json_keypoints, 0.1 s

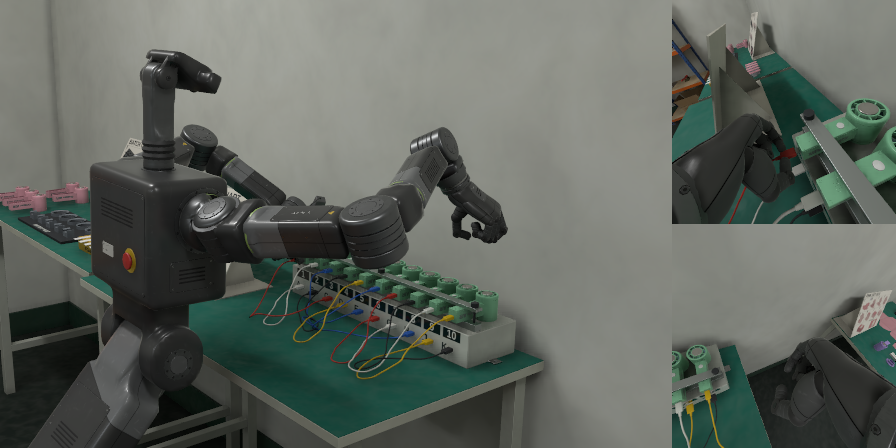R 472 -428 323, 14 26 -96, 65 -75 -10, 11, tips 17 29 107, 18 66 107, 6 44 74, -10 40 66, -22 39 59. L 535 267 101, 40 3 -92, -2 -100 -4, 2, tips 17 -34 106, 19 -57 108, 7 -44 65, -10 -42 58, -21 -41 53. Base. Camera -778 -1542 776, 61 76 -25, 78 -62 1
{"right": {"points": [455.1, -458.4, 438.2, 462.1, -416.0, 325.1, 482.4, -439.3, 321.9], "thumb": [17.3, 28.6, 106.6], "index": [17.5, 65.7, 107.5], "middle": [6.3, 43.6, 74.2], "ring": [-9.6, 40.3, 65.6], "little": [-21.7, 39.2, 59.5]}, "left": {"points": [487.3, 263.4, 211.4, 534.5, 255.7, 100.8, 535.0, 277.5, 101.7], "thumb": [17.3, -34.0, 106.1], "index": [18.7, -57.4, 108.1], "middle": [6.6, -44.1, 65.1], "ring": [-9.7, -42.3, 58.0], "little": [-21.1, -41.0, 52.7]}, "base": [0.0, 0.0, 0.000]}

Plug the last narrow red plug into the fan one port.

{"right": {"points": [455.2, -458.3, 438.2, 462.3, -415.9, 325.1, 482.5, -439.2, 321.8], "thumb": [17.4, 28.6, 106.6], "index": [17.5, 65.6, 107.4], "middle": [6.3, 43.7, 74.4], "ring": [-9.6, 40.3, 65.7], "little": [-21.6, 39.2, 59.5]}, "left": {"points": [488.5, 263.3, 211.6, 535.8, 256.5, 101.1, 536.3, 276.5, 101.8], "thumb": [19.3, -43.0, 102.1], "index": [20.7, -47.4, 103.1], "middle": [6.6, -45.1, 64.9], "ring": [-10.7, -42.3, 57.0], "little": [-21.2, -41.0, 51.7]}, "base": [0.2, 0.0, 0.000]}
